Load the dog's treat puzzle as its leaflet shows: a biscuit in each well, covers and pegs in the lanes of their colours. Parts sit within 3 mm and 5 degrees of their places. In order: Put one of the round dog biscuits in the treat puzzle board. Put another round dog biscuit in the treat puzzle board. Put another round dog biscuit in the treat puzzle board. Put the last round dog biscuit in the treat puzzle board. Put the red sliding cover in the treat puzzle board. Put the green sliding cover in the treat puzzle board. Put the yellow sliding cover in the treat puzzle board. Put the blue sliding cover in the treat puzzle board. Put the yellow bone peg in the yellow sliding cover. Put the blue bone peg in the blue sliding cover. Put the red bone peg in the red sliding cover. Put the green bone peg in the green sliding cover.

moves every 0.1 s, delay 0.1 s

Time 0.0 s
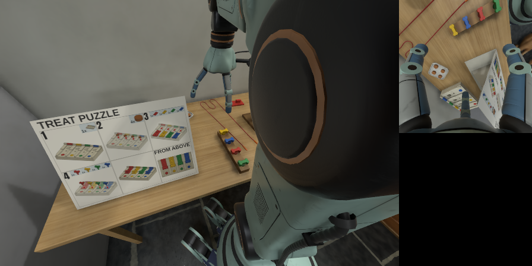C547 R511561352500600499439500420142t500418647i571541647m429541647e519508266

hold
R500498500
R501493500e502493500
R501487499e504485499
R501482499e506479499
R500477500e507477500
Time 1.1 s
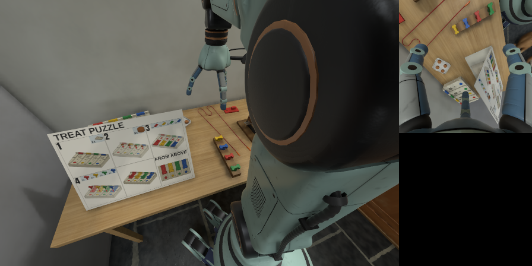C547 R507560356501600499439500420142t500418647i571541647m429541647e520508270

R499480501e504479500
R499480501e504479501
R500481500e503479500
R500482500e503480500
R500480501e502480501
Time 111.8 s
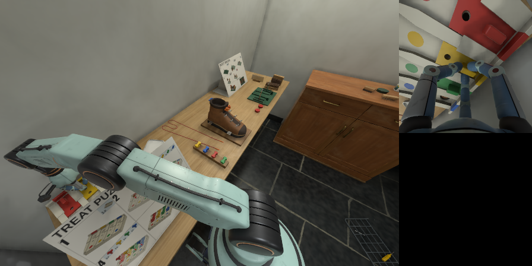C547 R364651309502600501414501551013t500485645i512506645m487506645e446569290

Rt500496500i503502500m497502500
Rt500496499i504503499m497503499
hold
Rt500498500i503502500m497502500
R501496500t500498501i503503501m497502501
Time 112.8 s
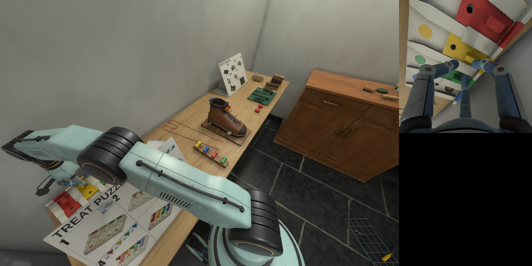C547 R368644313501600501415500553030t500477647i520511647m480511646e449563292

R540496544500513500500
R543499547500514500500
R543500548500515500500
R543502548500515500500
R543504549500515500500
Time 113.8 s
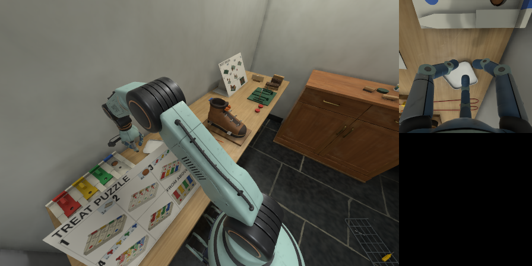C547 R411646363500600500452500588031t500476646i521512646m480512646e472544313

R514504516
R506502507
hold
hold
hold
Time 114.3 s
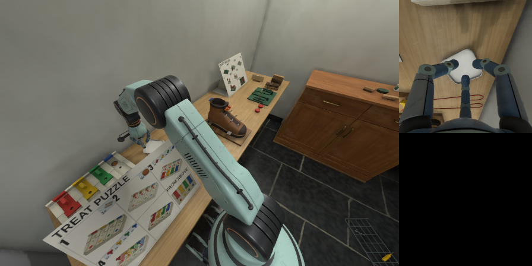C547 R416647369500600500455500589031t500476646i521512646m480512646e475545317

B500499500
B500496500
B500492500
B500489500
B500486500
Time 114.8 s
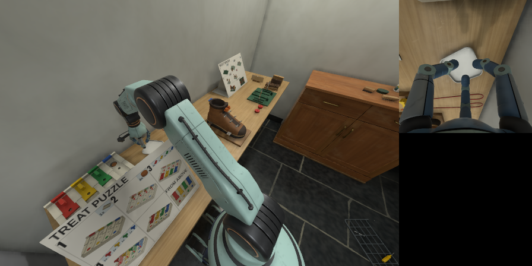C547 R416647369500600500455500589031t500476646i521512646m480512646e475545317

B500484500
B500481500
B500478500
B500475500
B501472500
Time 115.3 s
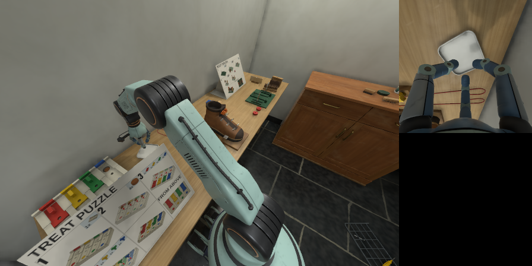C547 R416647369500600500455500589031t500476646i521512646m480512646e474545316

B501470500
B500468500
B500467500
B500465500
B500464500
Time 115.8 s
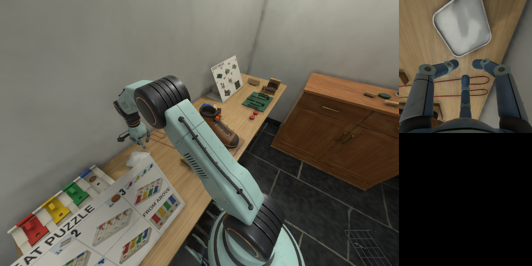C547 R416647369500600500455500589031t500476646i521512646m480512646e475545317

B500463500
B501462500
B501461500
B500461500
B500461500
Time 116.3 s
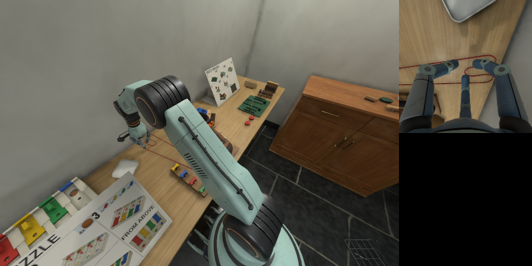C547 R416648369500600500455500589031t500476646i521512646m480512646e474545315

B500461500
B500462500
B500463500
B500464500
B501466499
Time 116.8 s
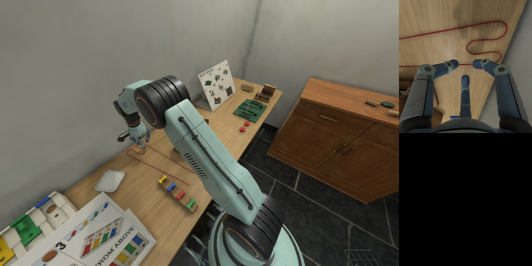C547 R416647369500600500455500589031t500476646i521512646m480512646e474545316

B501467499
B500468500
B500471501
B500473500
B500476500
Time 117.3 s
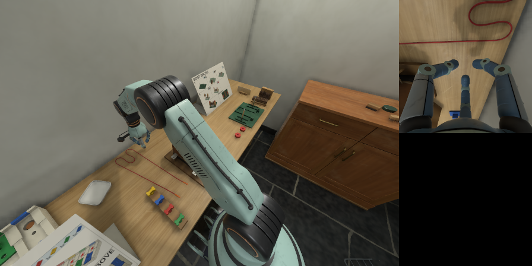C547 R416647369500600500455500589031t500476646i521512646m480512646e474545316

B500478500
B500481500
B500484500
B500487500
B500490500
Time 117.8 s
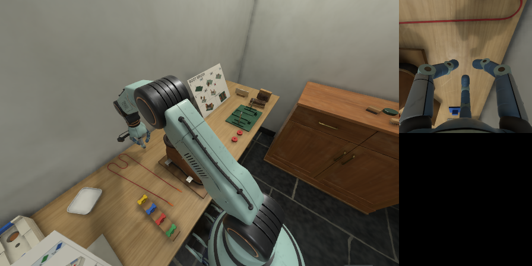C547 R416647369500600500455500589031t500476646i521512646m480512646e474545316

B500494500
B500497500
hold
hold
R501500501
R507499508500501500500
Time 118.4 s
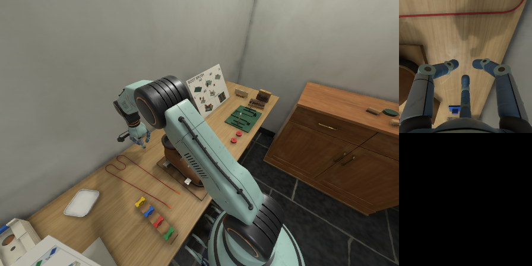C547 R416647369500600500455500589031t500476646i521512646m480512646e475545317

R515498518500503500500
R523497529500506500500
R529498537500509500500
R531498542500511500500
R531499544500511500500
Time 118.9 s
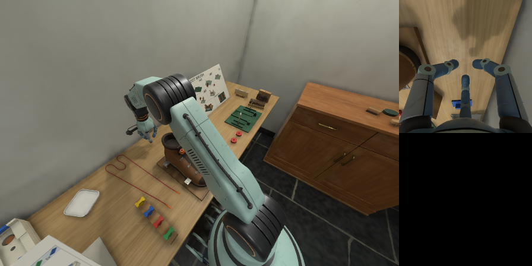C547 R425646381500600500462500593031t500476646i521512646m480512646e479545322

R531500543500511500500
R532501543501512500500
R533503543501512499500
R534504542500511499500
R536505541500512500500
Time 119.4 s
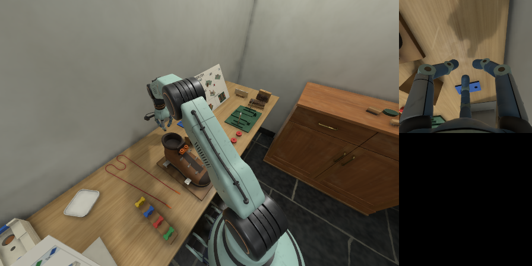C547 R443647405500600500484500599031t500476646i521512646m480512646e486553335

R537506538501512500500
R537507534501510500500
R535507529501508500500
R528506521501505500500
R519504514
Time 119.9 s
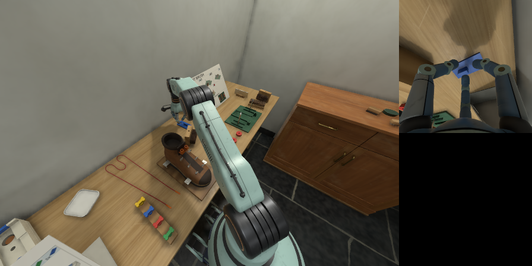C547 R463650425500600500504500600031t500476646i521512646m480512646e494564346

R510502507
R503501502
hold
hold
R502511499
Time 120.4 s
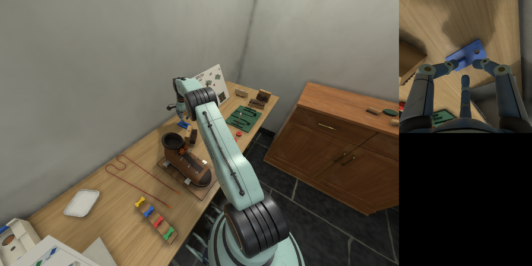C547 R468651428500600500505500600031t500476646i521512646m480512646e497567349

R503521498t500504499i495497498m505497498
R503522498t500503500i498499500m502499500
R501517499t500505498i493496497m506496497
R500510500t500500501i500500501m500500501
Rt500504498i495497498m505497498
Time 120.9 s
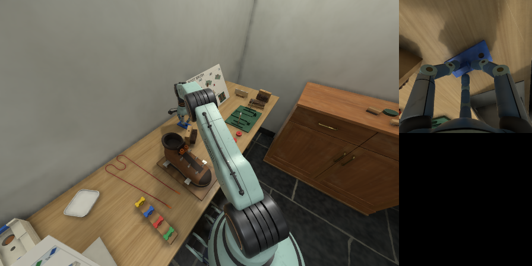C547 R469660428500600500505500600025t500480646i518510646m483510645e497569349

Rt500498501i503502502m497502502
Ri502501501m498501501
Rt500502502i499499502m501500502
Rt500503501
Rt500505500i496498500m504498500
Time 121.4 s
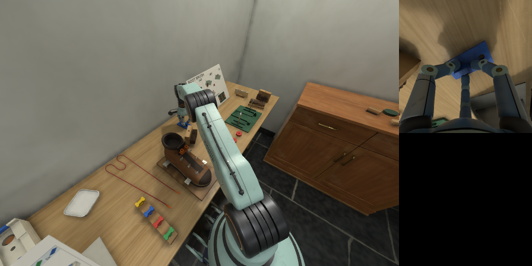C547 R469661428500600500505500600023t500481647i517510647m483510647e497569350

Rt500506500i495497500m505497500
Rt500501499i498499499m502499499
Rt500506497i492495496m508495496
Rt500511494i486492491m515491491
Rt500515492i483490489m518489488
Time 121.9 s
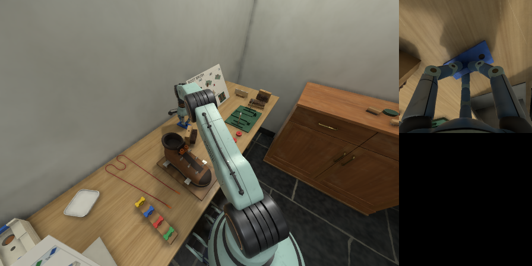C547 R469661428500600500505500600013t500485646i512506646m487508646e497569349

Rt500512494i487493492m514491491
Rt500509496i490495495m511492494
hold
hold
R498490499499499500500m511492493
